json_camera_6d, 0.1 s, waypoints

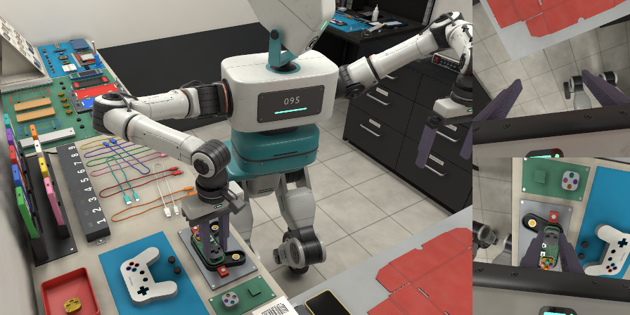R -50 213 929, 0 82 57, -87 28 -40, 31. L 539 0 1029, 0 82 57, -96 16 -23, 128. Base. Camera 766, 0 -82 -57
{"right": {"position": [-0.050, 0.213, 0.929], "rotation": [0.491, 0.499, -0.714, -0.871, 0.281, -0.403], "gripper": 0.031}, "left": {"position": [0.539, 0.000, 1.029], "rotation": [0.286, 0.551, -0.784, -0.958, 0.163, -0.234], "gripper": 0.128}, "base": [0.000, 0.000, 0.000]}

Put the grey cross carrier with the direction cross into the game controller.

{"right": {"position": [-0.050, 0.225, 0.936], "rotation": [0.492, 0.498, -0.714, -0.871, 0.281, -0.404], "gripper": 0.028}, "left": {"position": [0.539, 0.000, 1.029], "rotation": [0.286, 0.551, -0.784, -0.958, 0.163, -0.234], "gripper": 0.128}, "base": [0.000, 0.000, 0.000]}
